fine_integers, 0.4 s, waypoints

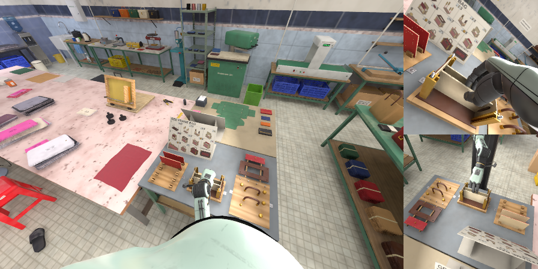R 485 162 124, 13 0 -99, 99 5 13, 14, tips 19 40 149, 31 72 150, 8 73 149, -13 50 77. Base. Head 23 46. Camera 104 32 980, 64 27 -72, 39 -92 0
48532,16167,12369,20987,22132,1383,1361,1941,3993,14861,3063,7233,15025,772,7296,14917,-1324,4964,7653,0,0,0,4012,7985

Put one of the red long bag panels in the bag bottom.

48494,16160,16536,20988,22139,1378,1340,1947,3906,14866,3064,7216,15024,767,7323,14939,-1328,4815,7950,-11,0,1,4005,7985
